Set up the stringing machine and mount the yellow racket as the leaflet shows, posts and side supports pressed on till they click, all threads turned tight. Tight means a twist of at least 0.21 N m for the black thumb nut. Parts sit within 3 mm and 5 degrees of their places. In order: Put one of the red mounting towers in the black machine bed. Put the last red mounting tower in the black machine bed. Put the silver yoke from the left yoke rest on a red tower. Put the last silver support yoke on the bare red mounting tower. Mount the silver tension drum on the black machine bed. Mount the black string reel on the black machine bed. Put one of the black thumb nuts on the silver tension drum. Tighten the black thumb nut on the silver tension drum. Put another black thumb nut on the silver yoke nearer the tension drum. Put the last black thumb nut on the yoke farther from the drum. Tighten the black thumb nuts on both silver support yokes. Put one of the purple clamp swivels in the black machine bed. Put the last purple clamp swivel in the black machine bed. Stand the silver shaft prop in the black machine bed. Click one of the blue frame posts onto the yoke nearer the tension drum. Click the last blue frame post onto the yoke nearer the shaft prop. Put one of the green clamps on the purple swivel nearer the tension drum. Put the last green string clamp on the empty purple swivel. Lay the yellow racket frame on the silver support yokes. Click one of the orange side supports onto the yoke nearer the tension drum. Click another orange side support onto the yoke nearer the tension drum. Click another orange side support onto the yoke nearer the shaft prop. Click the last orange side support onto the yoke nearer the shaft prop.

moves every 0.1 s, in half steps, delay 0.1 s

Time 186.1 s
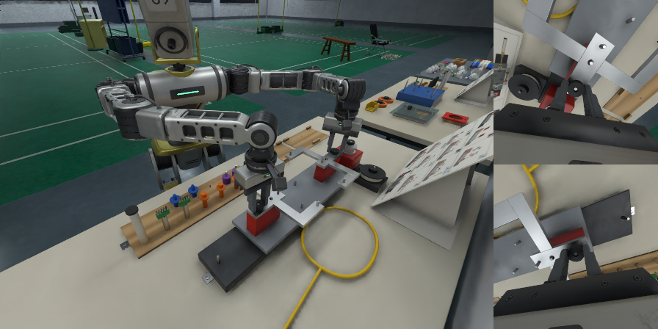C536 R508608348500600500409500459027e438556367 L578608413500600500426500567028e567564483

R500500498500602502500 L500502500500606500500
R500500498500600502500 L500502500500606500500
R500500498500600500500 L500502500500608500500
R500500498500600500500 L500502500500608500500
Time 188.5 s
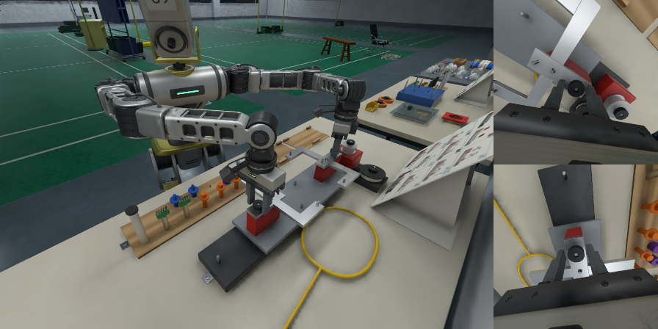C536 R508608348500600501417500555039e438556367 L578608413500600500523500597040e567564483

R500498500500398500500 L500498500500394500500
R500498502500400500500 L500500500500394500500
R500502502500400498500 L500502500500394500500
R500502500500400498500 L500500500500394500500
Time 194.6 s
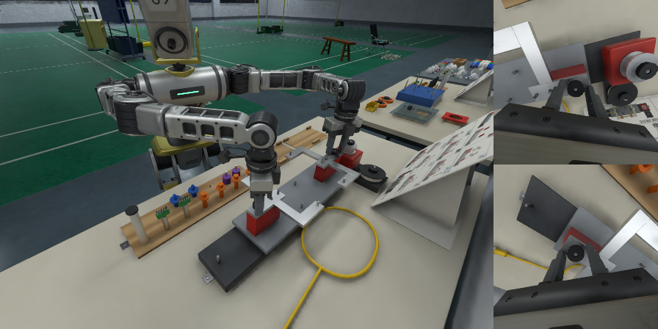C536 R508608348500600500501500600040e438554367 L578608413500600500596500527040e567565483

hold
R500498500500492500500 L500500500500494500500
R500498500500456500500 L500500500500456500500
R500500500500418500500 L500500500500418500500
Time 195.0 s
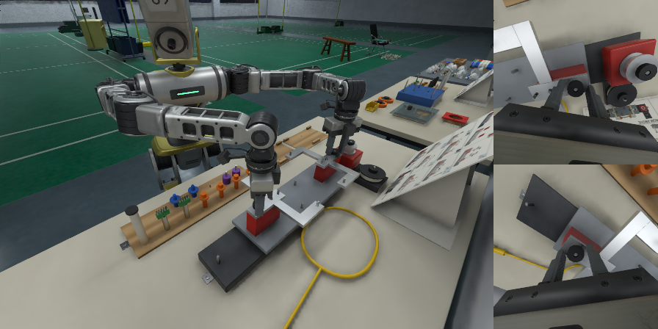C536 R508608348500600500493500600040e438554367 L578608413500600500594500534040e567565483

R500500500500402500500 L500502498500402500500
R500500500500398500500 L500502498500398500500
R500500500500398500500e500502500 L500500500500398500500e500494500
R500500500500398500500 L500498500500398500500
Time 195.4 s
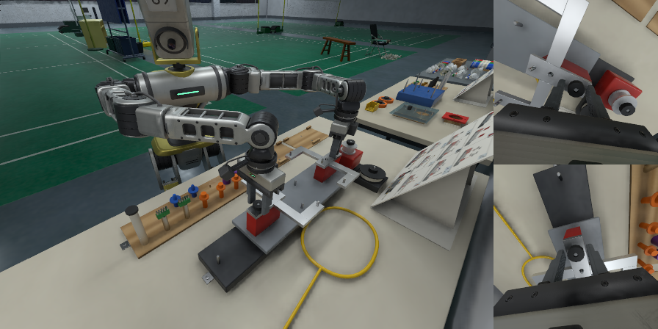C536 R508608348500600500421500561040e438555367 L578608413500600500537500593040e567565483

R500500500500398500500 L500498500500398500500
R500500500500398500500 L500500500500398500500
R500500500500398500500 L500500500500398500500
R500500500500398500500 L500500500500398500500
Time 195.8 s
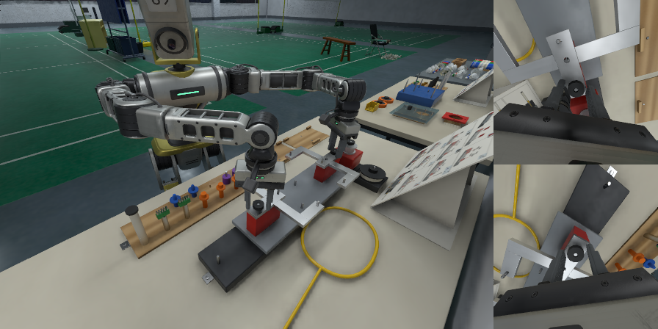C536 R508608348500600500401500487040e438555367 L578608413500600500461500592040e567565483

R500502500500398500500 L500500500500398500500
R500500500500398500500 L500502500500398500500
R500500500500398500500 L500502500500398500500e500496504
R500500500500398498500 L500500500500398500500
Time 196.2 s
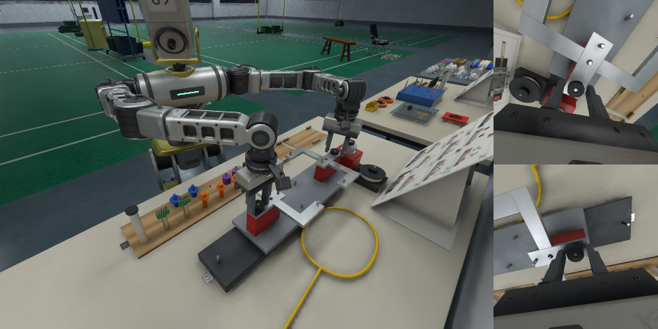C536 R508608348500600500431500427040e438556367 L578608413500600500411499546040e567565483

R500500500500398498500 L500498500500398500500
R500500500500398500500 L500500500500398500500
R500500500500398500500 L500500500500398500500
R500500500500398500500 L500500500500398500500
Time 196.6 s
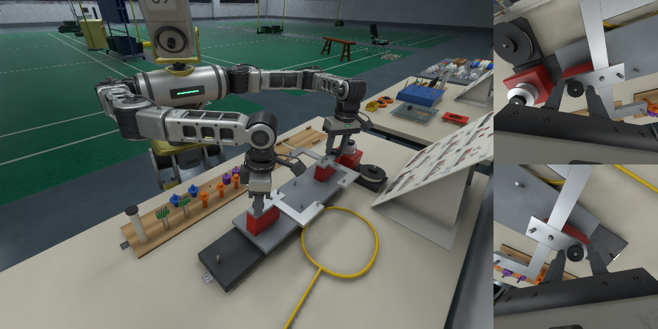C536 R508608348500600500513500401040e438556367 L578608413499600500408499460040e567565483

R500500500500398500500 L500500500500398500500
R500500500500398500500e502502502 L500500500500398500500e500494500
R500500500500398500500 L500500500502398500500
R500500500500398500500 L500498500502398500500
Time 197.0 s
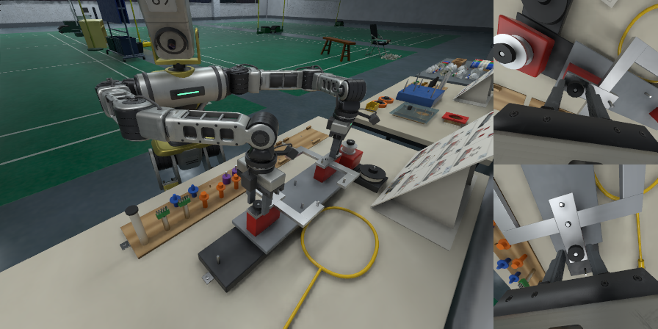C536 R508609348500600500573500432040e438557367 L578608413500600500454500411040e567565483

R502498500500398498500 L500500500500398500500
R500500500500406500500 L500500500500406500500
R500500498500442500500 L500500500500442500500
R500502500500480500500 L500502500500480500500
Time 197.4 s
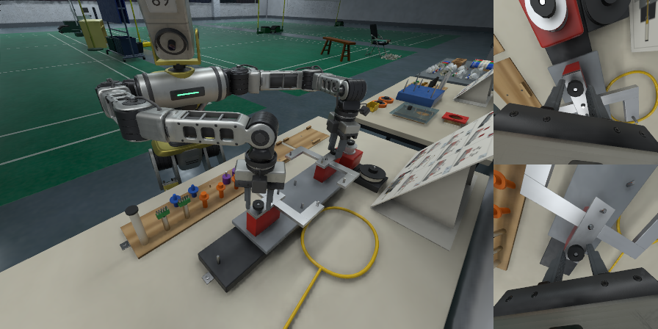C536 R508608348500600500600500499040e438557367 L578608413500600500526500403040e567565483

hold
R500500500
R500500500500502500479 L500500500500502500479
hold
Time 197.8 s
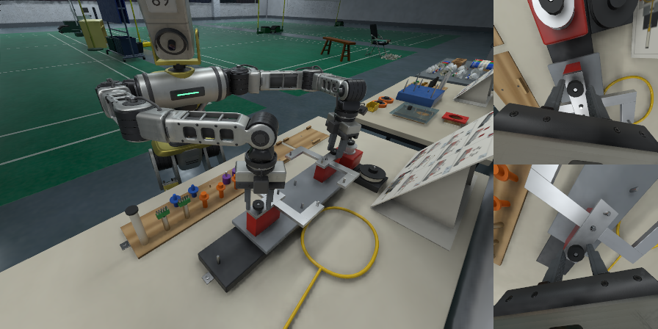C536 R508608348500600500600500500040e438557367 L578608413500600500527500404040e567565483

R500500500500500500500
hold
R500500500500506500500 L500500500500506500500
R500500500500542500500 L500500500500546500500
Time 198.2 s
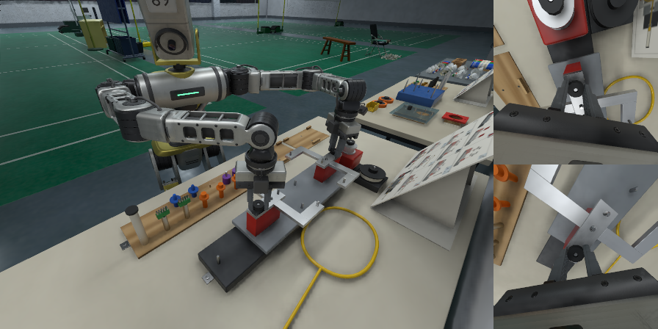C536 R508608348500600500600500499028e438557367 L578608413499600500526500404027e567565483

R500500500500578500500 L500500500500588500490
R500500500500594500500 L500500500500604500500
R500500500500598500500 L500500500500606500500e500496500
R500500500500598500500 L500500500500608500500
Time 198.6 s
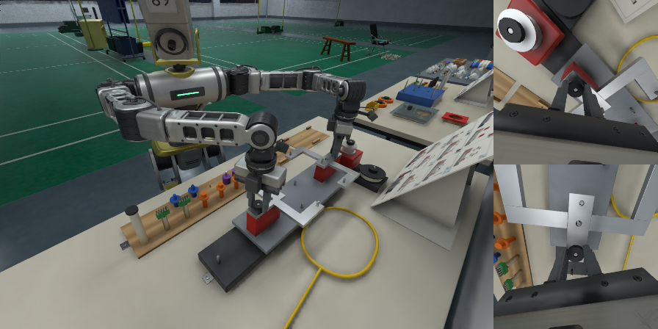C536 R508608348500600500577500436028e438557367 L578608413500600500454500411027e567565483

R500500500500598500500 L500500500500608500500
R500500500500598500500 L500500500498608500500
R500500500500598500500 L500500500498608500500
R500500500500598500500 L500500500500608500500
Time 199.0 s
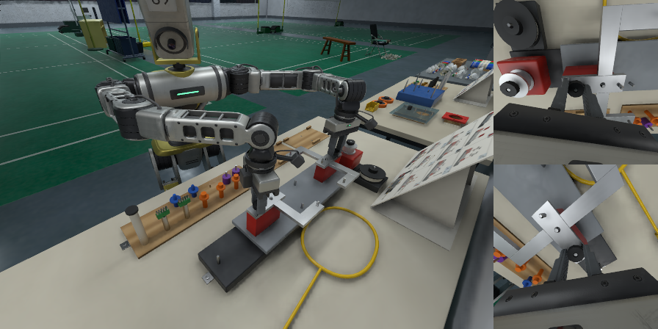C536 R508608348500600500522500402028e438556367 L578608413500600500406500465027e567565483

R500500500502596500500 L500500498500608500500e500496502
R500500500502596500500e502506500 L500500500500606500500
R500500500500598500500 L500500500500606500500
R500500500500598500500 L500500500500608502500e502498500
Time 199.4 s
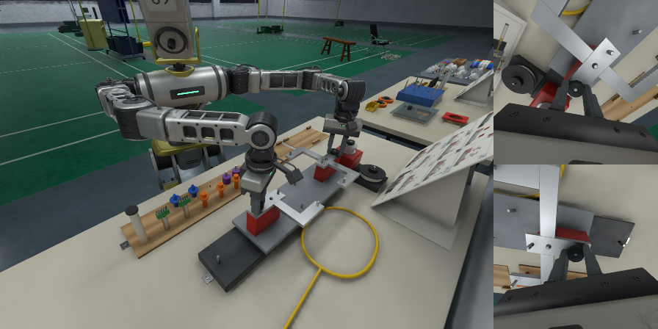C536 R508609348500600500442500419028e438557367 L578608413500600500415500553027e567565483

R500500500500598500500 L500500500500608502500
R500500498500598500500 L500500500500608500500
R500500498500596500500 L500500500500606500500
R500500498500588500500 L500500500500592502500
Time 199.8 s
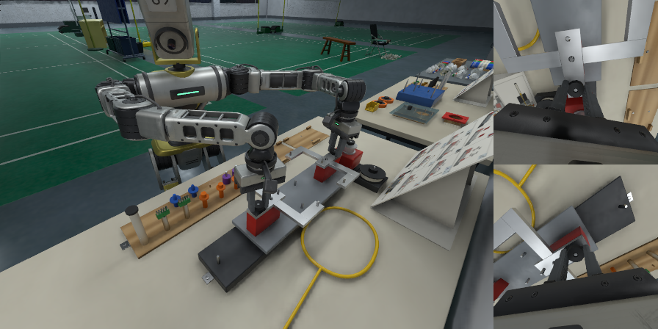C536 R508609348500600500404500471028e438556367 L578608413500600500472500596027e567565483

R500500498500578500500 L500500500500580502500
R500500498500576500500 L500500500500576500500
R500500500500576500500 L500500500500574500500
R500500500500574500500 L500500500500574500500e502494500
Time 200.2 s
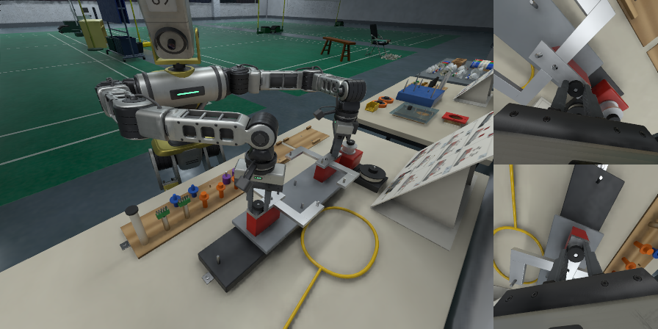C536 R508609348500600500407500536029e438556367 L578608413500600500538500592027e567565483

R500500500500568500500 L500500500500570500500
R500500500502544500500 L500500500500546500500
L500500500500518500490
L500500500500506500500
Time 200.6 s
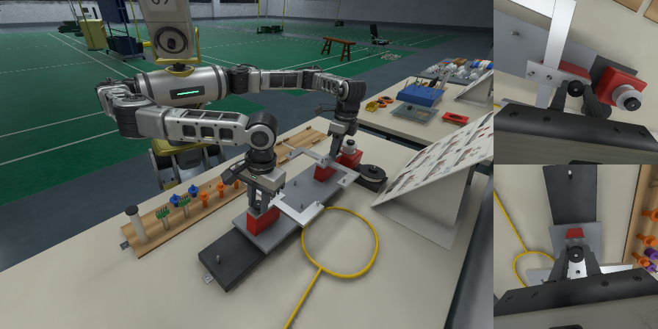C536 R507609348500600500423500564027e438556367 L578608413500600500566500575029e567565483

hold
hold
R502500502500502500490
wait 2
R502500502500530500500
R502500502500554500500
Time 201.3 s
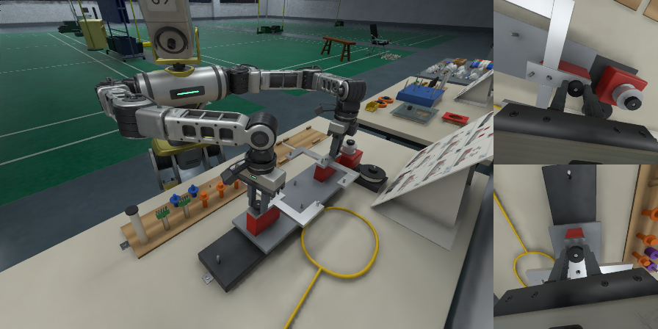C536 R507609348500600500425500567027e438556367 L578608413500600500566500575029e567565483

R502500500500540500500
R502500500500518500500
hold
hold
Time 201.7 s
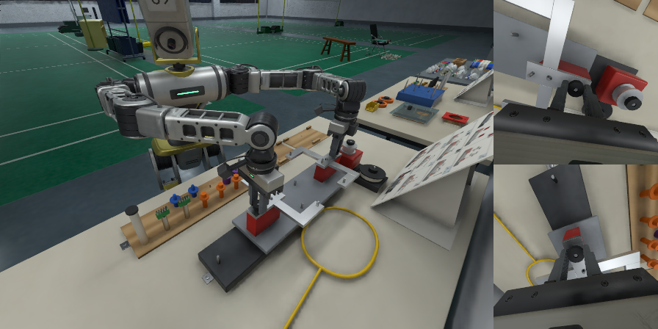C536 R508609348500600500442500581027e438555367 L578608413500600500566500575029e567565483

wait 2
R502500500500534500500
R502500500500558500500
R500500500500542500490
R500500498500516500500
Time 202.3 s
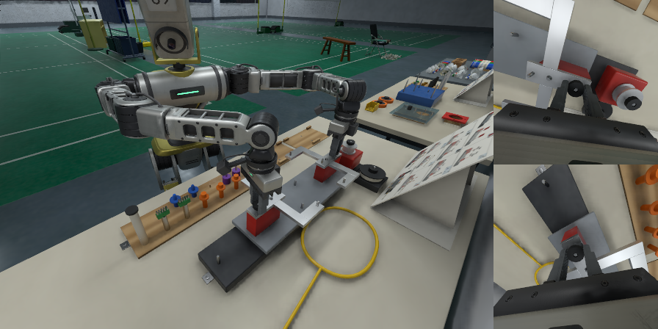C536 R508609348500600500460500592029e438555367 L578608413500600500566500575029e567565483

hold
hold
hold
hold
R500500500500502500517 L500500500500502500522
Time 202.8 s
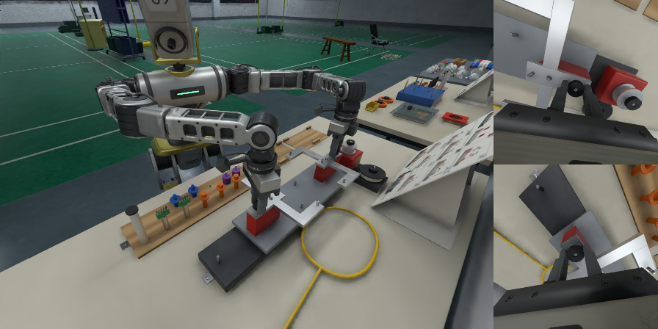C536 R508609348500600500466500594028e438555367 L578608413500600500566500575029e567565483

hold
R500500500
hold
hold
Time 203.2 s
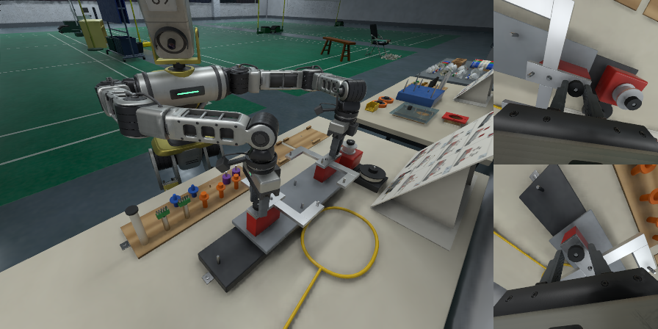C536 R508609348500600500466500594045e438555367 L578608413500600500567500575050e567565483

hold
R496488500500496500500 L498486500
R488464501500488500500 L494460500500504500500
R466454504500474500500 L470452502500510500500
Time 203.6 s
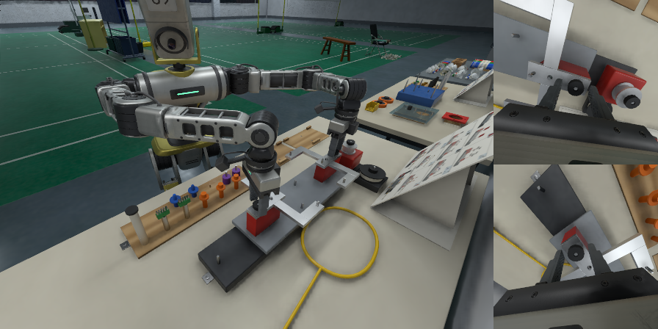C536 R507607348500600500464500593045e438555367 L577606413500600500567500574051e567564483

R434460507500454500500 L436466503500516500500
R412472511500442500500 L412484505500520500500
R404478511500438500500 L402500507500520500500
R404480511502436500500 L402512509500520500500
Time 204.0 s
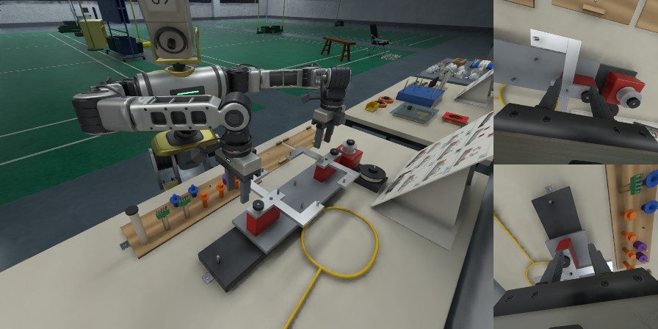C536 R489598350500600500429501570045e418549357 L560600414500600500577500563051e567563484

R404482511502436502500 L402514507500522502500
R404484511500438502500 L400514505500522502500
R404482511500438500500e449500491 L400516505500520500500e501496472
R404482511502436502500e410504497 L400514507500520500500e502494464
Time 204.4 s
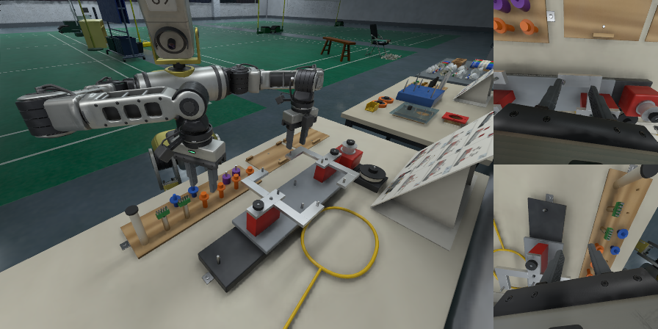C536 R471594353500600500406500535045e402548354 L540603415500600500586500551051e567564482

R404482509502436500500 L400512507500522502500e500498454
R404482509500438500500 L400514507502522502500e497500440
R404482511500438500500 L402516505502520502500
R404482511502436502500 L402514505500520502500
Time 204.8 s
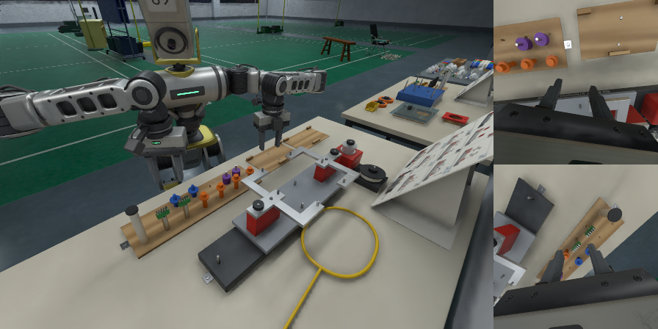C536 R450590355500600499401500487045e381549355 L518606417500600500593500537051e567563471

R404482511502436502500 L402516507500522502500
R406482511500438502500 L408528507500522500500
R406482509500438502500 L418544504500520500500
R416484508500444500500 L442554505500518502500
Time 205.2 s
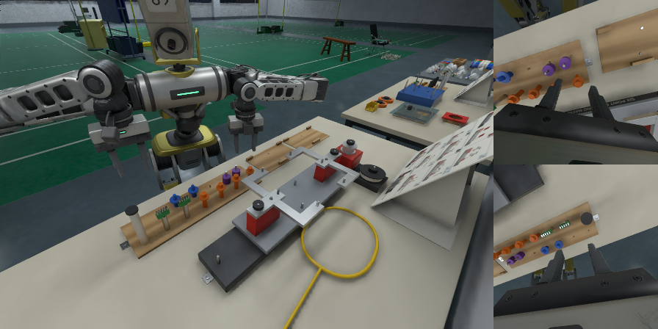C536 R429586358500600499418500442045e362552360 L497611419501600500598499521051e563564452

R432488508502456500500 L470556504500512502500
R456492506502470502500 L492542500500506500500
R482496503 L498518500
R496500500 L500504500498502502500
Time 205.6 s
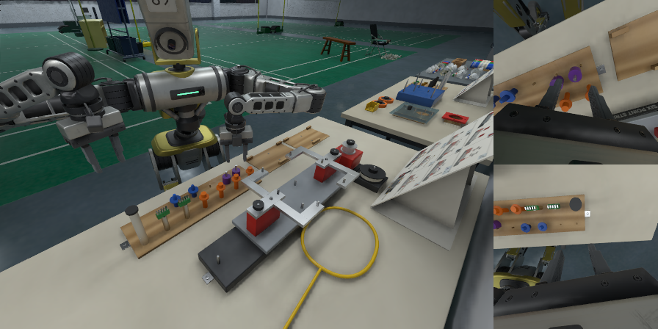C536 R416584359500600500439500421045e349555368 L491622419500600500599500513051e559571444

hold
L502500500500500500500
L500512500e498498498
L496534502
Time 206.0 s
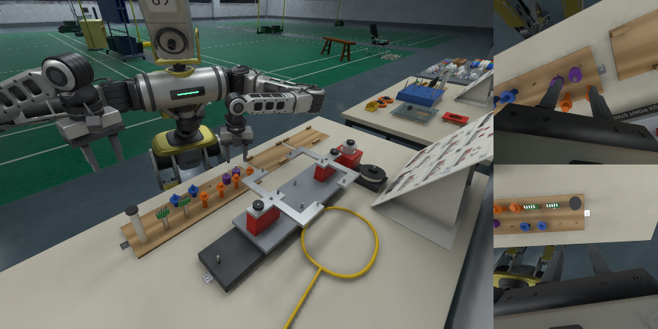C536 R416584359500600500439500421045e349555368 L491622419500600500599500513051e559572445

R500500500 L496550504
L498554502
L502548500
L502538500
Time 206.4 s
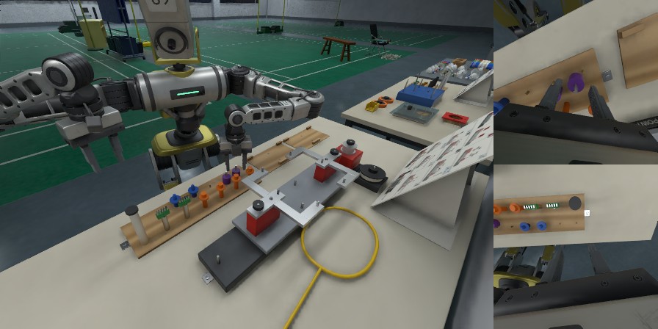C536 R416584359500600500439500421045e349555368 L491633420500600500599500513051e558576445

L500524500
L498510500
hold
hold
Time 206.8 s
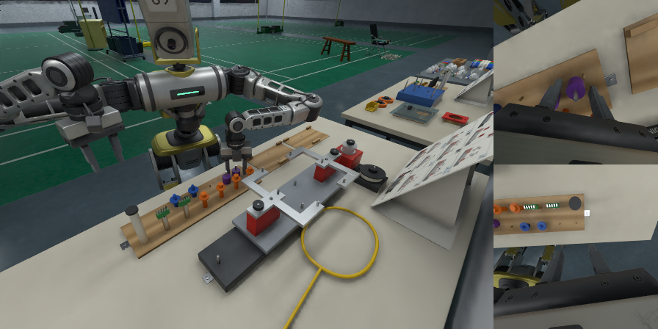C536 R416584359500600500439500421045e349555368 L491637420500600500599500513051e558579446

L500500500500500500460
L500500500500500500460
L500500500500500500467
hold
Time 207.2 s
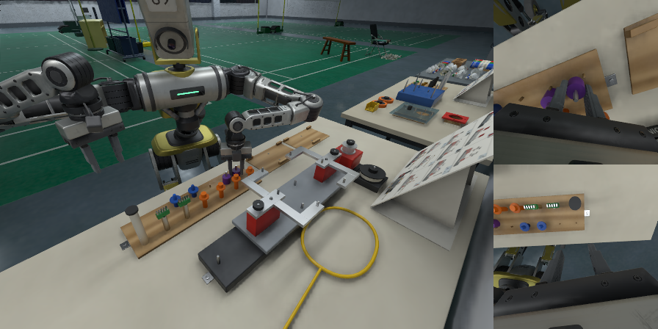C536 R416584359500600500439500421045e349555368 L491637420500600500599500513031e558579446

hold
L500498500
L500494500
L500478500
L502462500500498500500
L506444498500492498500
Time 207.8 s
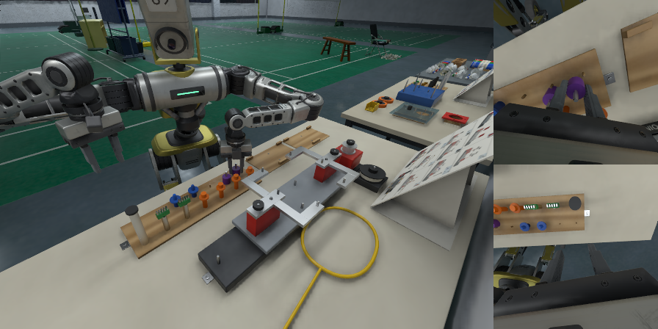C536 R416584359500600500439500421045e349555368 L491634420500600500599500513031e558578446

L514432493500488498500
L531428484500484500500
L551432475502482500500
L568448466502482500500
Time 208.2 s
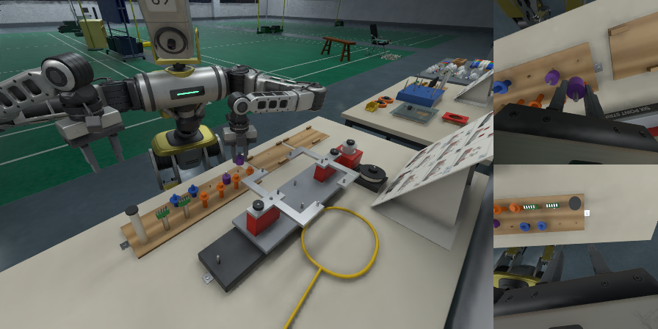C536 R416584359500600500439500421045e349555368 L498617416500600500597500525031e561568450

L578464460500482500500
L584472457500480500500
L584476457500482500500
L584478457498482498500
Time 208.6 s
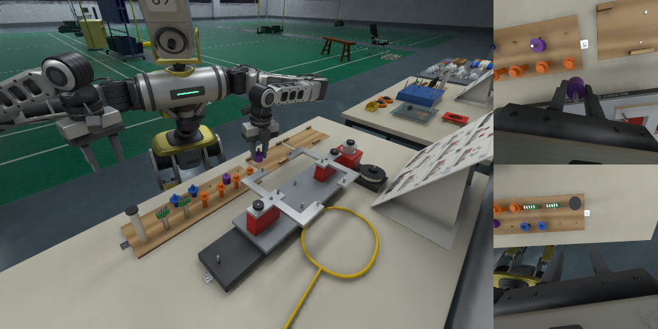C536 R416584359500600500439500421045e349555368 L516610407499600501592500538031e565565459

L586478455498480498500e505486518
L586482455500482498500
L584492459500482498500
L572520464500482500500
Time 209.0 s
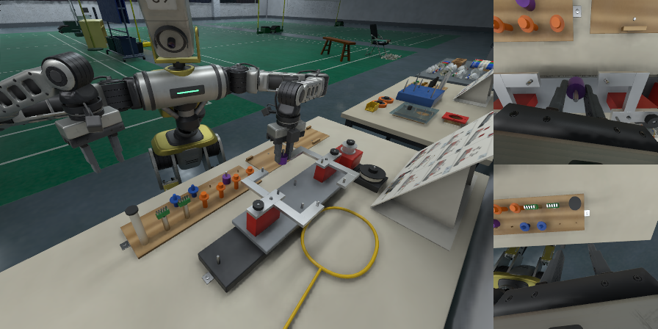C536 R416584359500600500439500421045e349554368 L532606399500600500587500550031e565563461

L557548471500482500500
L533558484500486498500
L512552493498492498500
L502534498498496498500
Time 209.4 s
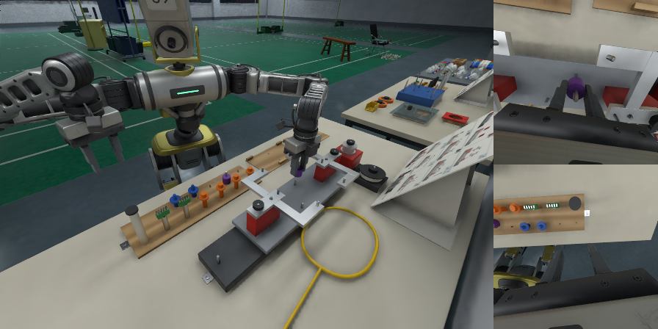C536 R416584359500600500439500421045e349554368 L543617393500600500580500560031e565568462

L500514500500498500500
hold
hold
L498502500
L498504500
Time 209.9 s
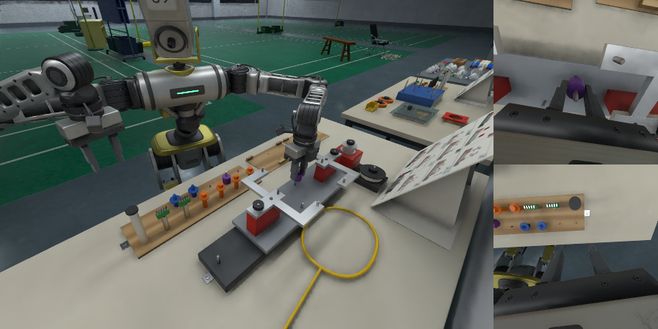C536 R416584359500600500439500421045e349554368 L543619393500600500579500561031e565568462

L496508502498500500500
L496510502
L498508502
L498508502
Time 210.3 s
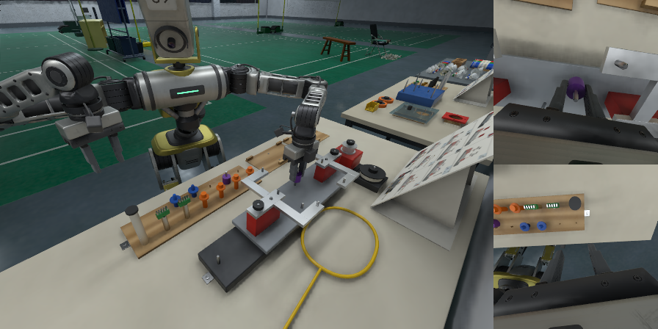C536 R416584359500600500439500421045e349554368 L542621394500600499579501561031e565569462

L500510500
L500512500
L500512500
L500510500
